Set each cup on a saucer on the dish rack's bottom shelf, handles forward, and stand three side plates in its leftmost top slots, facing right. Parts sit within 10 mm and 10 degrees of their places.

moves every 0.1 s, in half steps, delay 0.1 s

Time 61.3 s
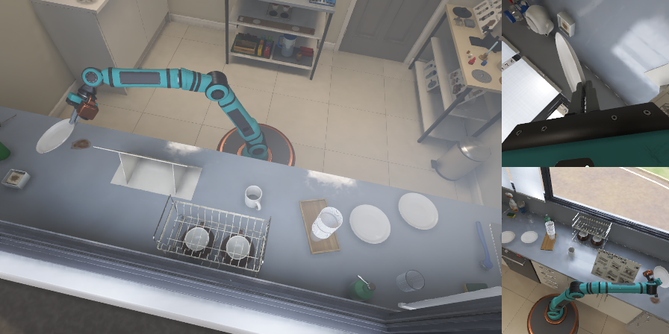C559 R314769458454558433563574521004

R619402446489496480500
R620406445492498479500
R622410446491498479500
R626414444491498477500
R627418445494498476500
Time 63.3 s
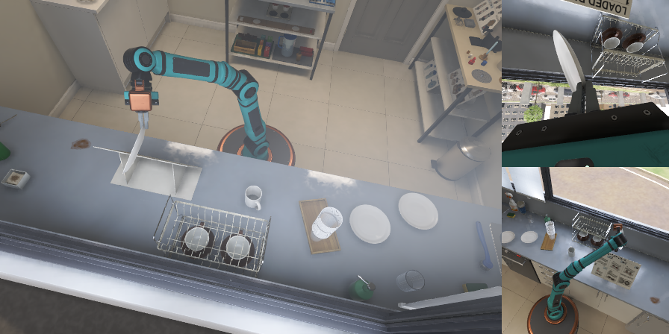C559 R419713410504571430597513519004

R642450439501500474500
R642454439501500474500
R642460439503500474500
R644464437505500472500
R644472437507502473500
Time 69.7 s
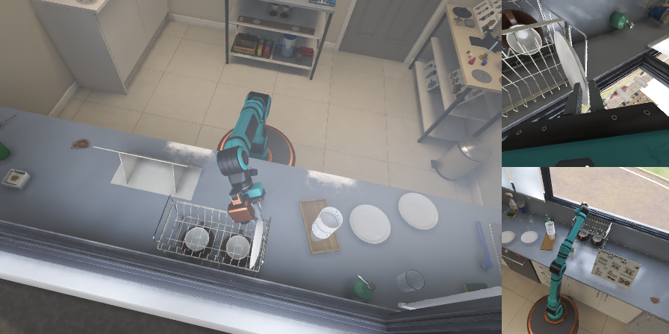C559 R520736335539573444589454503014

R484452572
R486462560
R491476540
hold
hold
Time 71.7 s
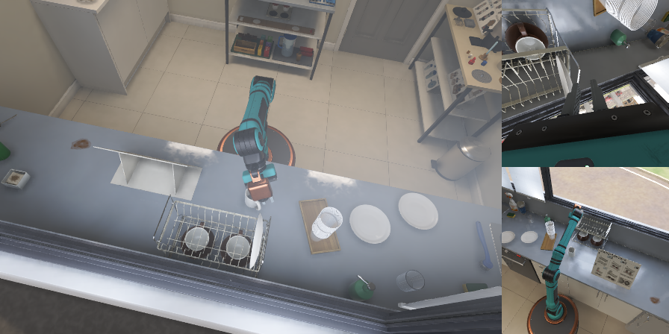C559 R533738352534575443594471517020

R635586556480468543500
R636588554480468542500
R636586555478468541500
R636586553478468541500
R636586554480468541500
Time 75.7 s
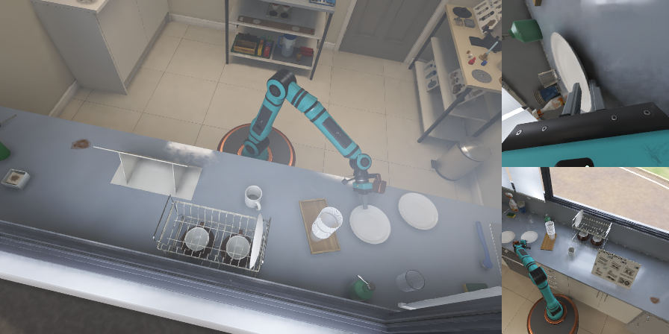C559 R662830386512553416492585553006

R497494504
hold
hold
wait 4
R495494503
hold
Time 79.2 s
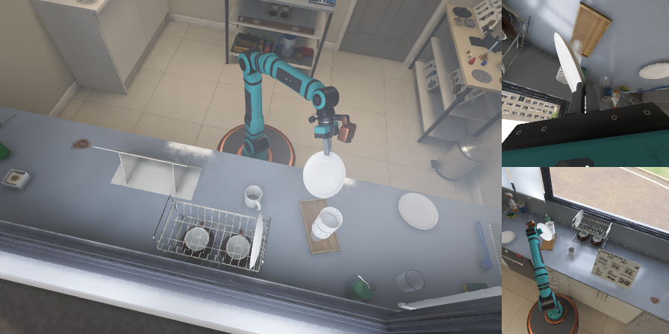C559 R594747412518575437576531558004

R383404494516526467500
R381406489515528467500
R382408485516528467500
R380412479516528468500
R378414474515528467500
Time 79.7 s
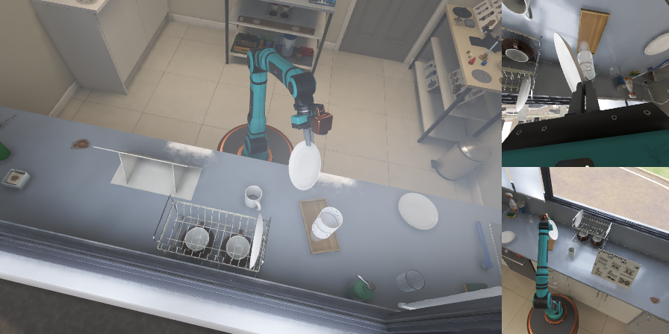C559 R571729411526578443589504545004

R379418466516528468500
R377420462516528468500
R378426450517526468500
R378432443517526470500
R378438433516526469500
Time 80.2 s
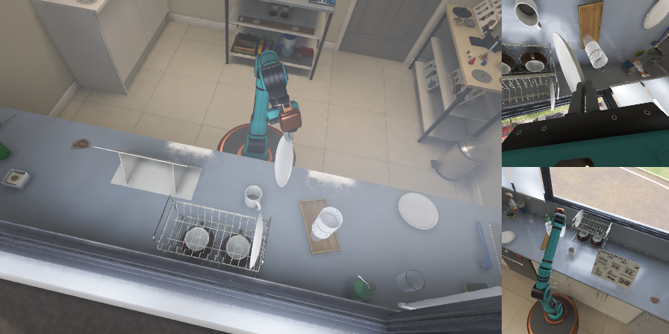C559 R549715405533578448594480529004

R381444427514524471500
R385452417514524472500
R391464407513522474500
R410484398511518477500
R431506392508514483500
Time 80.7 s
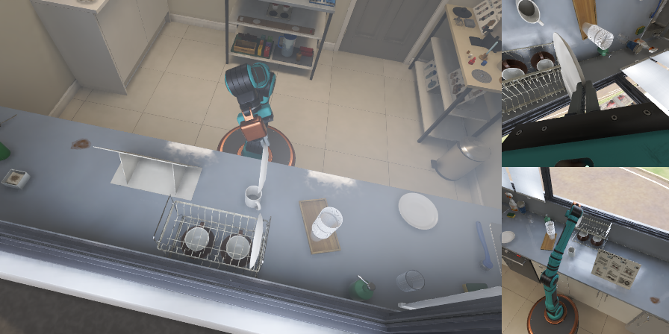C559 R524703388541577451590457508004

R456526390
R477540393
R488548394500502498500
R493550396
R495552394
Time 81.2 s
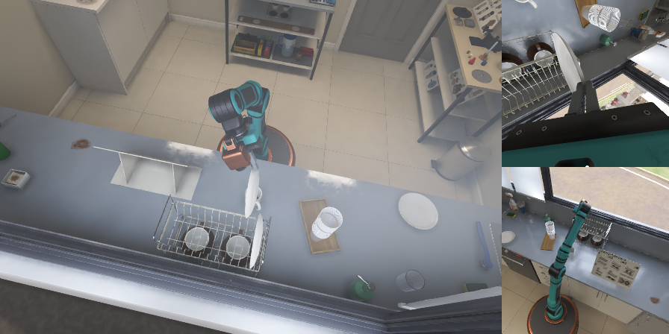C559 R516710366543576451588452502004

R496552398
R496546406
R498540422
R499526450
R501510476
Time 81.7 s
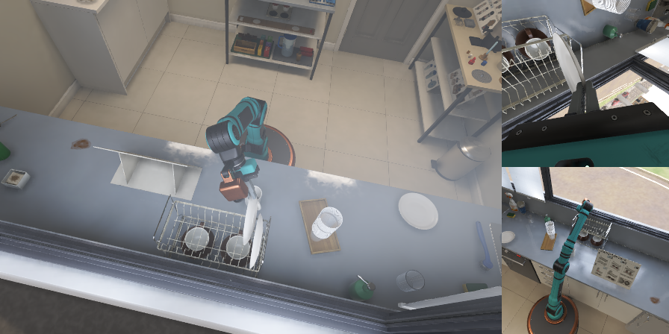C559 R515720346543576451588452502004

hold
hold
hold
hold
hold
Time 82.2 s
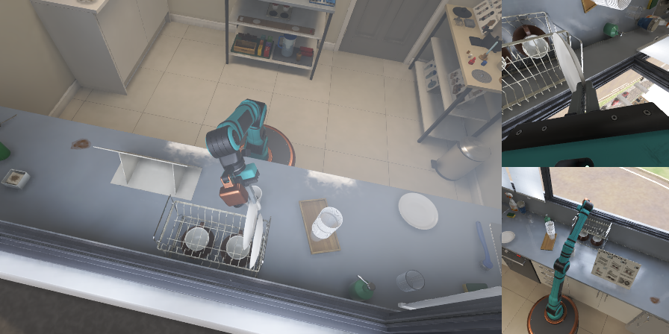C559 R515721344543576451588452502004

hold
R500496502
R502498502
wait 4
R496510490
R495528476496502498500
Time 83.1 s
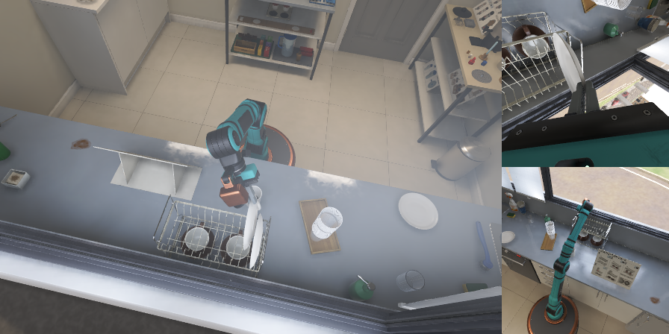C559 R515722344543576451588452502004

R491546462
R491554456
R493554462
R497554468
R498546482
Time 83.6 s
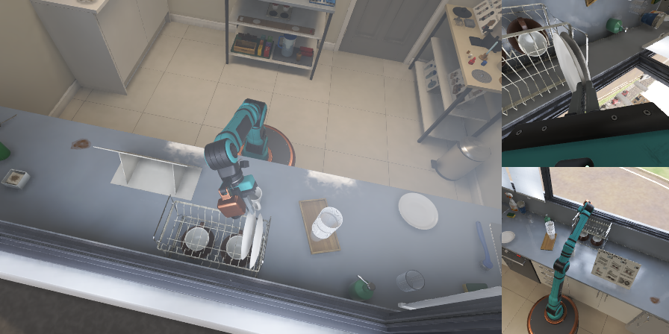C559 R514730337543575450587451502004

R500538492
R500526500
R500520500
R502510500500500502500
R506502500500500504500
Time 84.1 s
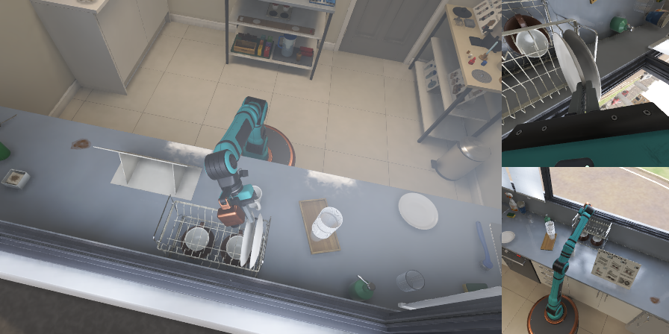C559 R514738334543575450587451502004

hold
hold
R502500502
hold
hold
R502502502502500500510
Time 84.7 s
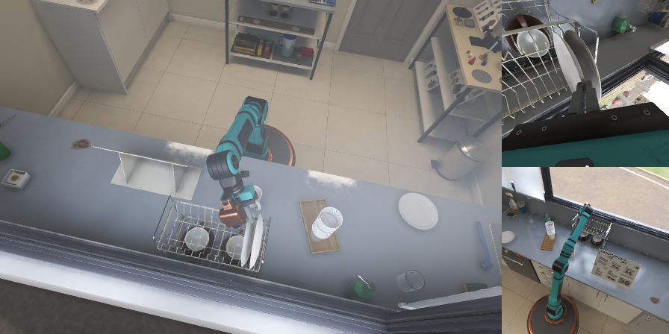C559 R514739334542576450588453502004

hold
R502500502
hold
R500494504
R492482512
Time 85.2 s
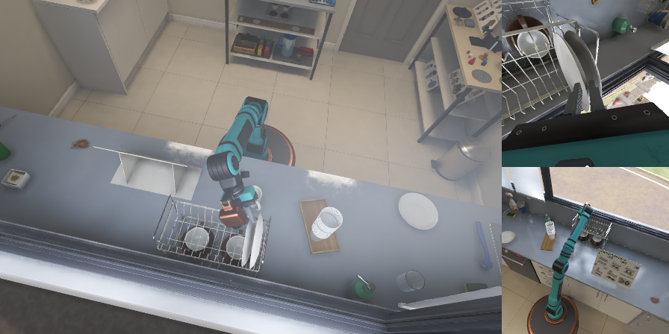C559 R515739334542576451588453501014

R486468524
R479454544
R477448558
R479448568
R483452566
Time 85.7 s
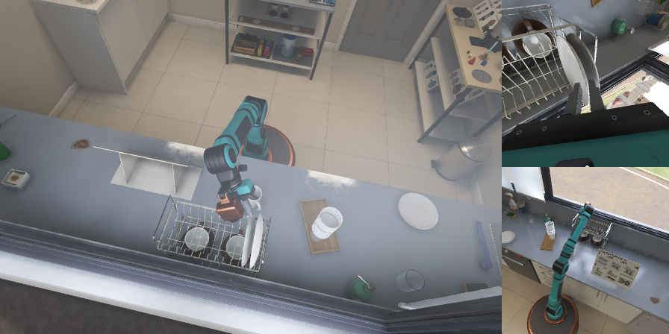C559 R512735338542576451588453501014

R489468548
hold
hold
R502496504
R502496504
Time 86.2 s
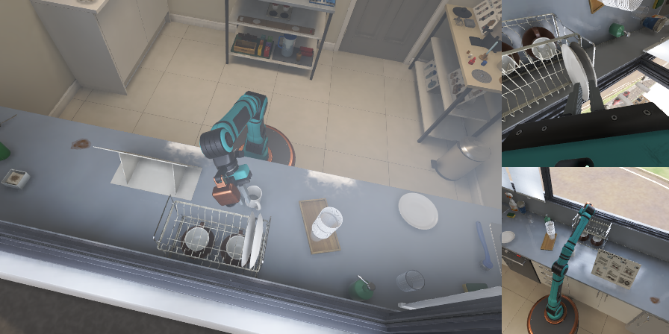C559 R509728347542576451588452501014

hold
hold
R526510510496496506506
R552522521492490512500
R591538534486482518500
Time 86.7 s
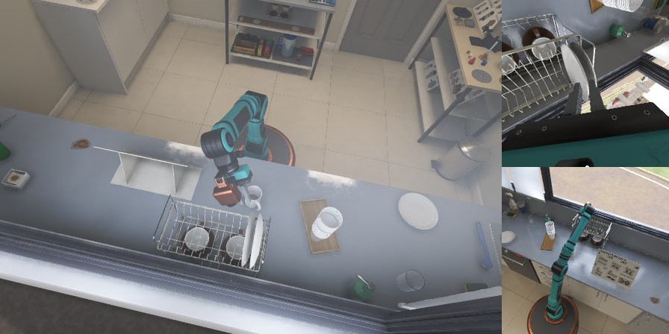C559 R511729348541576451589454503021

R616548543481476523500
R637558546478472526500
R645564548477472527500
R650566550477470528500
R650566552477470530500
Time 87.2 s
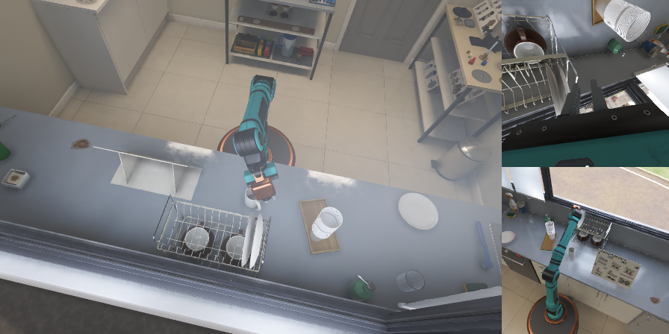C559 R535739355538576447593470523020

R650566551476470529500
R651566553476470530500
R651566552476470530500
R652564551477470529500
R651564550477470529500
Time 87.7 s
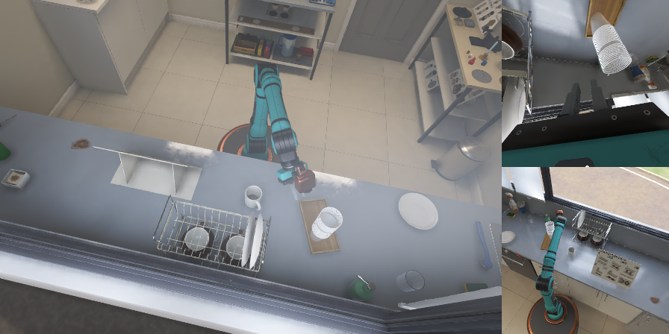C559 R562752364533575442590493543020

R652564551476468528500
R651566551477468528500
R652564552476468527500
R652564551476470527500
R652564551476470527500
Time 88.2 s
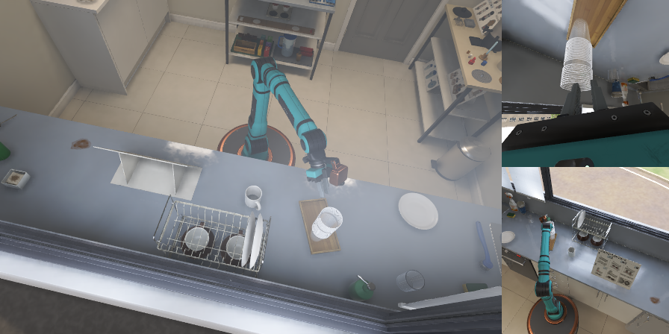C559 R596767375531571437576521561020

R652564552477470528500
R654566550477468528500
R655564551478468528500
R654564551478468529500
R653564552476470528500
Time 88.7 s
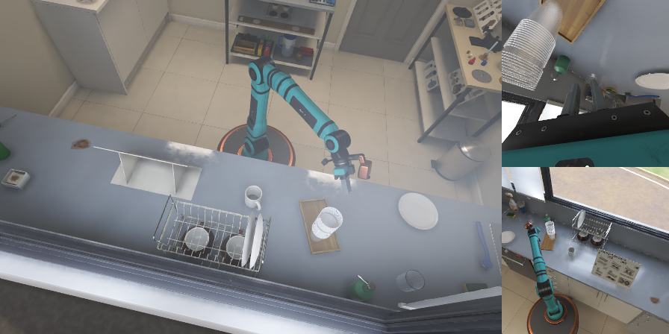C559 R626780384531567432555546570020

R653564550478470527500
R655566550478468527500
R655566551477468528500
R654564551477468528500
R653564551476470529500
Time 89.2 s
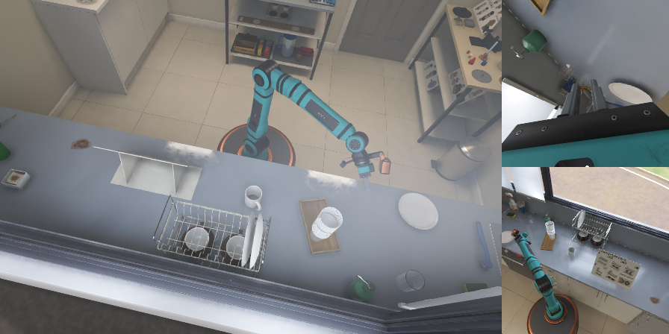C559 R654793393532562429532564570020

R654564551476470528500
R654566552477470528500
R655566551478468528500
R653564551478468527500
R649562550477470527500
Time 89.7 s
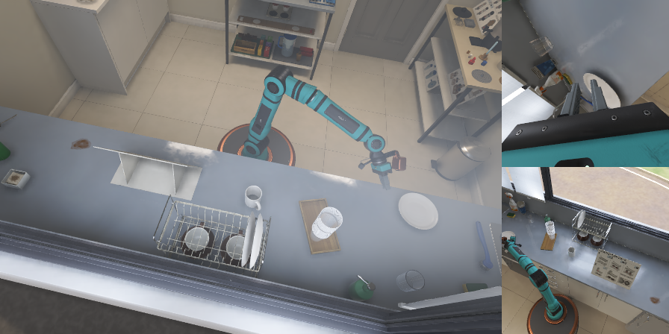C559 R685806403535557426503578562020

R642558548479472527500
R623550544480476523500
R597540534485480517500
R560524524490486509500
hold
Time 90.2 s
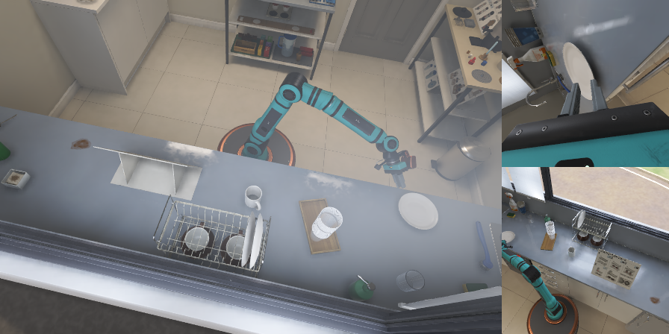C559 R713819412539553425477585548020

hold
hold
R501498503500500500500
hold
hold
R507512488
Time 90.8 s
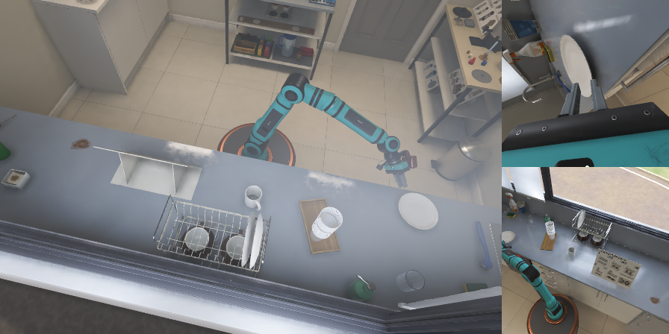C559 R716820413540553425475585546020

R513528475
R520540463
R524542460
R520530463
R518522467
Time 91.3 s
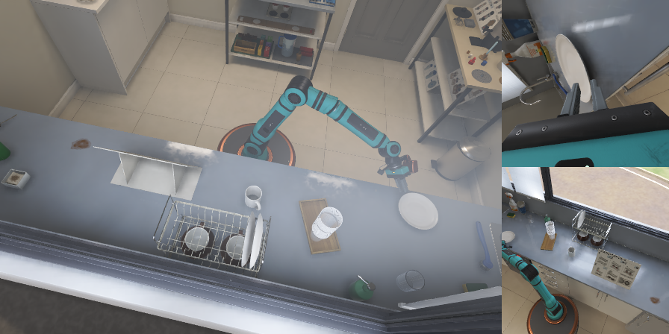C559 R719825408540553425475585547020

R516516470
R515512472
R510510481
R506504489
hold
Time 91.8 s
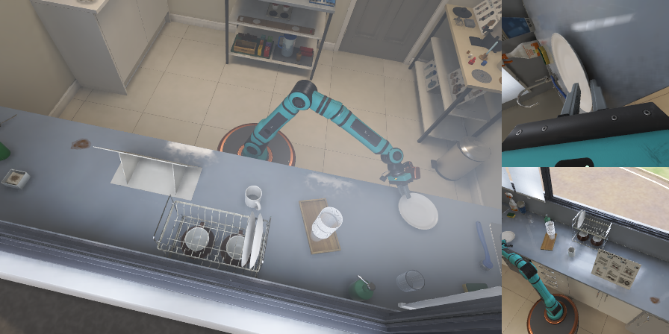C559 R722829402540553425475585547020

R503502495500500500480
hold
hold
hold
hold
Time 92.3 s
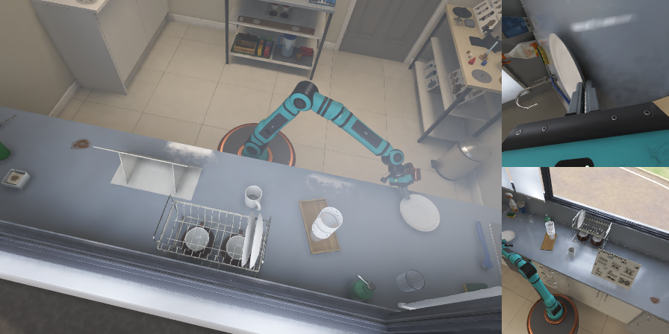C559 R723830401540553425475585547005

hold
R498496504
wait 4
R496494503
hold
hold
R498470504
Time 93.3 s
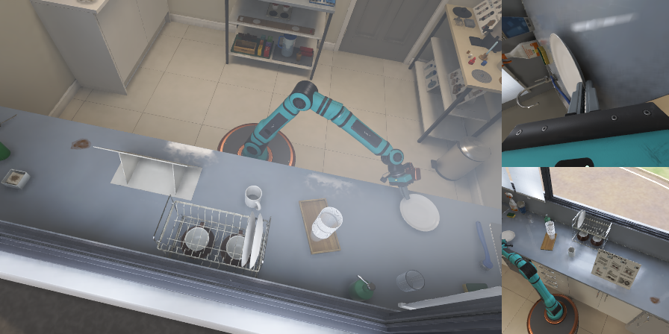C559 R722830401540553425475585547005

R495440504500502500500
R482408504502504496500
R463390505506508494500
R432382505507512486500
R406386505510518480500
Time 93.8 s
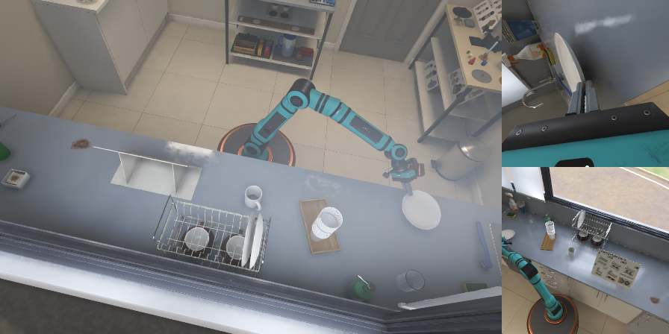C559 R720819401539555426476584549004

R388390507512520477500
R381394508513522475500
R379398507514522477500
R377400506514524476500
R379400508516524477500
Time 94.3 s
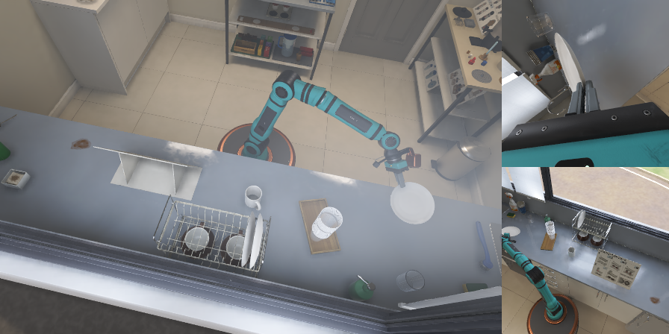C559 R700798402537557426495580559004

R378398507516524476500
R378398508516524475500
R378398506515524476500
R379398508516524476500
R378398508515524477500
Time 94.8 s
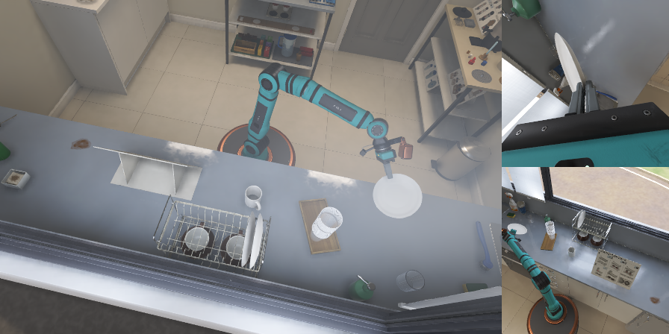C559 R673777403534561428521570569004

R379400508515524476500
R376400507514524475500
R376402507515524476500
R375404505517524476500
R373406503517524477500
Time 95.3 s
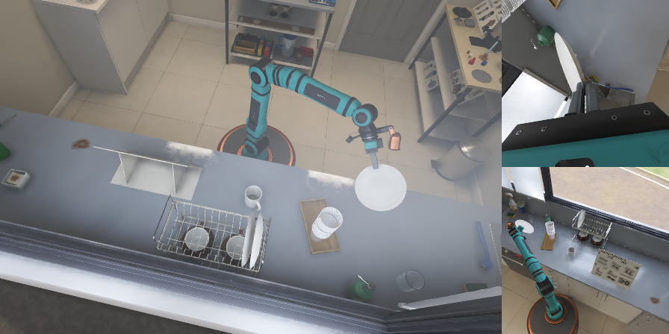C559 R651760404532564430540557571004

R371410501516524476500
R368412498515524475500
R368416496517526475500
R365418495517526473500
R364422493517526474500
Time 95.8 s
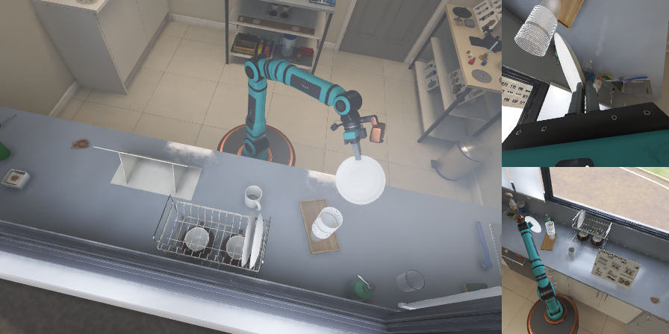C559 R623741404532569435562536569004

R362426490518526475500
R360428488517526474500
R358434486517528475500
R358436484518528476500
R357440481517528475500
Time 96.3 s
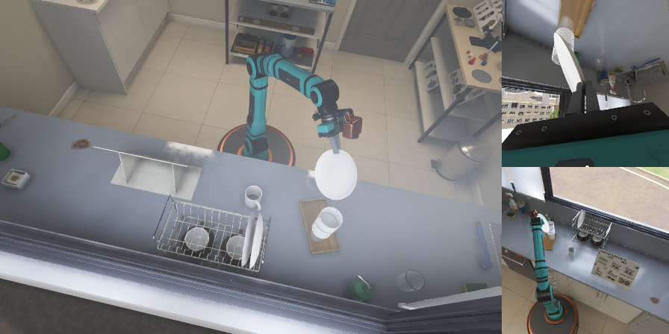C559 R595728401534572439579514560004

R357444479519528474500
R354448476518528473500
R354448477519528474500
R353450476518528476500
R356452474520528474500
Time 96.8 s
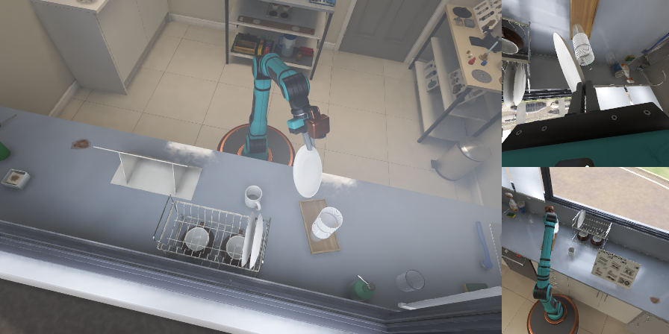C559 R567717397536574443589490544004

R355452475519528474500
R355454473520528474500
R354454475520528475500
R353454472519528475500
R353456467520528474500
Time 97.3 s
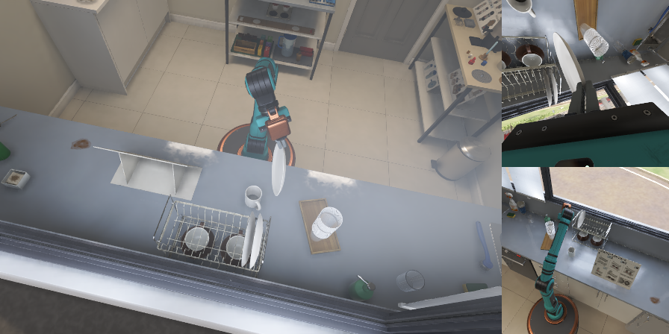C559 R538708392539575447592469524004

R360462459518526475500
R377480440516522479500
R400502421512518484500
R433524405507512489500
R461540395
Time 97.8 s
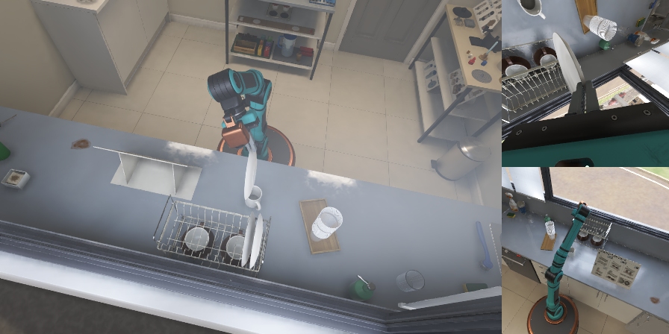C559 R515703383542576450589454506004

R482548391
R491552392500502498500
R495554392
R495554394
R496548404
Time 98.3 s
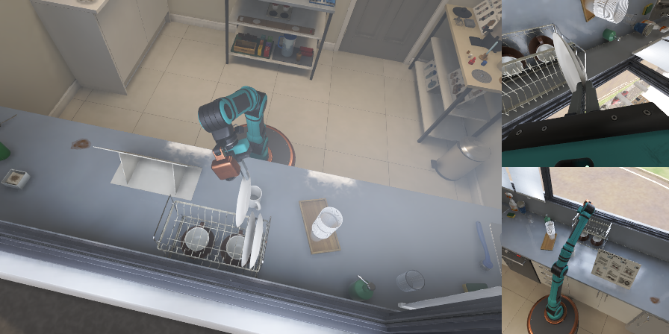C559 R509714359543575450587451502004

R498540420
R497524448
hold
R500500494
hold
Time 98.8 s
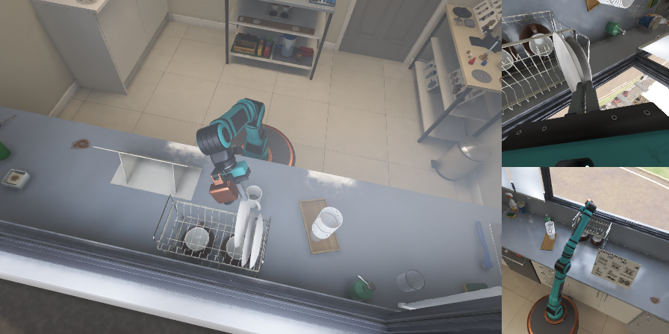C559 R508721346543575451587451502004

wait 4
R502496502
hold
hold
R500512488
R498530474496500500500
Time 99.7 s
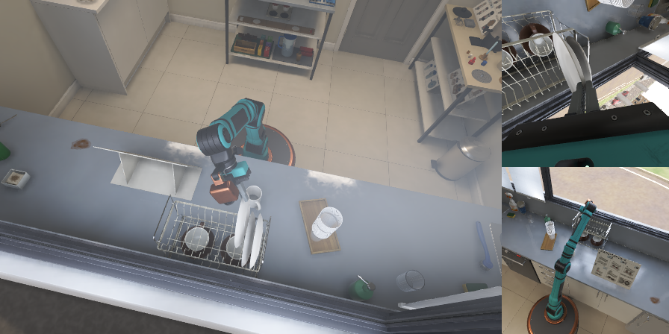C559 R508721346543575450587451502004

R495546460
R495554456
R493556460498502500500
R495556468
R498548480
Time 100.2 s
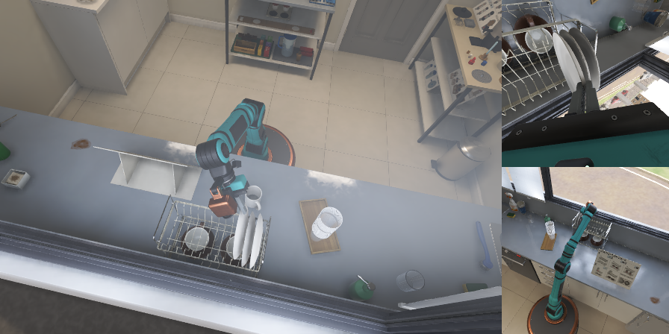C559 R507731337543575449587451502004

R500538492
R500526498
R500520502
R502510502500500502500
R506502502500500504500
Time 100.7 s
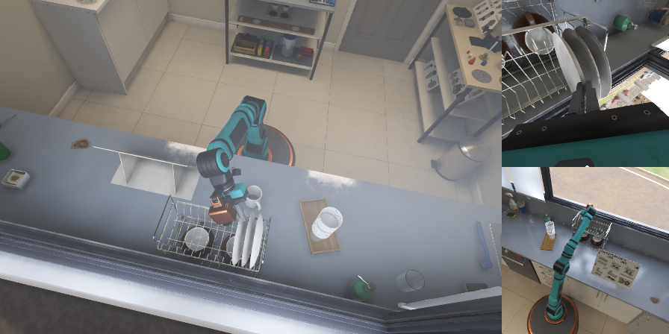C559 R507738335543575449587451502004

hold
R504498500
hold
R502498500500500500500
hold
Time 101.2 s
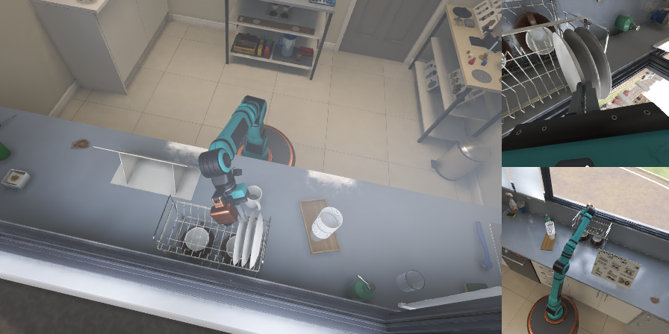C559 R508739335541576449588453502004

hold
R502500502500500500510
hold
hold
hold
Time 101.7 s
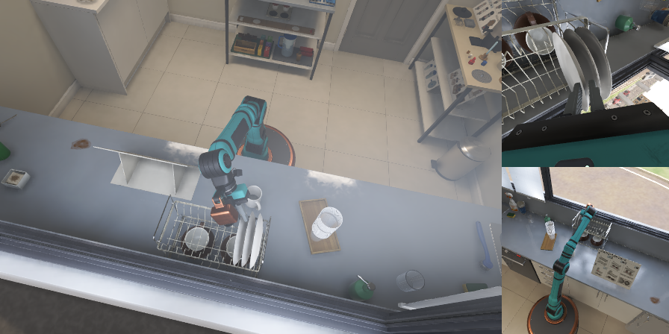C559 R508739335541576450588453501014

R496490508
R490476516
R481462532
R479452550
R481450572500500500526
R489448596
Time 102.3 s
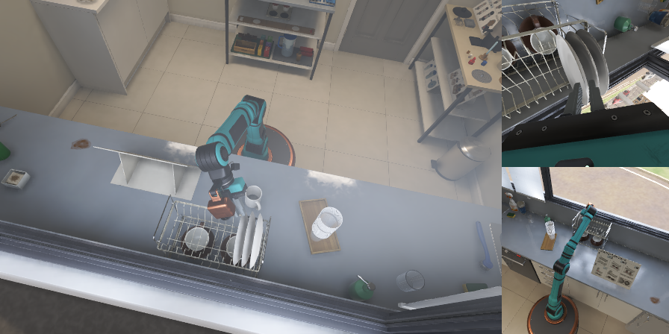C559 R505734340541576449588453501014

R498458618
R510472630
R522486636
R528494634
R526498624
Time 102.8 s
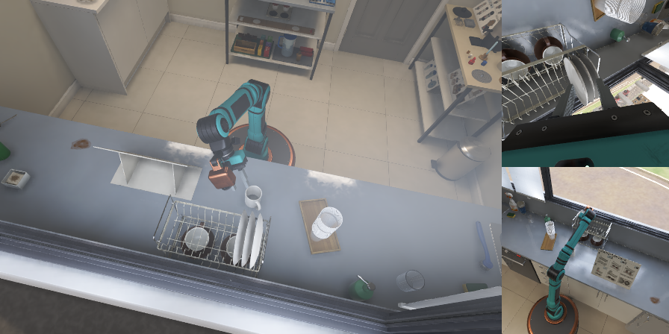C559 R506728363541576449588453502040

R522500606
R517500578
hold
R504498520
hold
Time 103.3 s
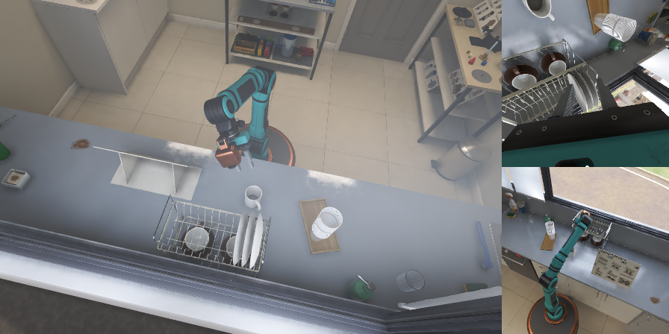C559 R510728380541576449588453502040

hold
hold
hold
hold
hold
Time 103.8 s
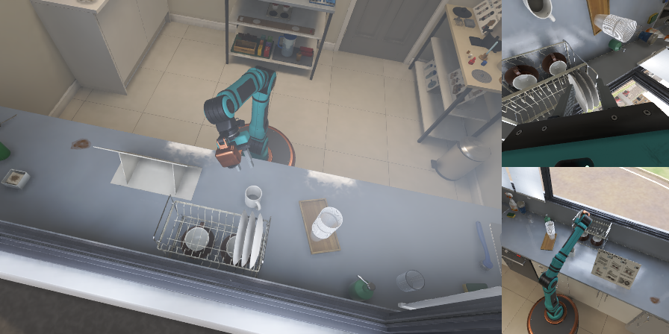C559 R509728381541576449588453501040

hold
hold
hold
hold
hold
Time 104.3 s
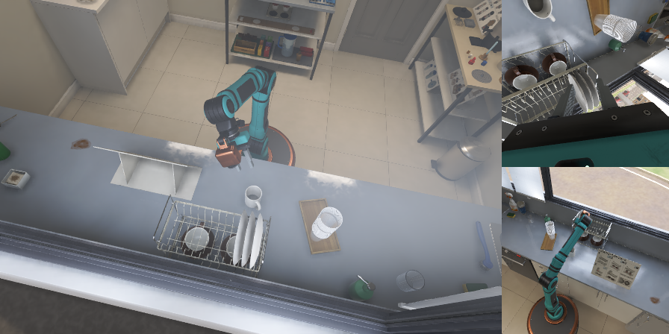C559 R509728381541576450588453501040

done
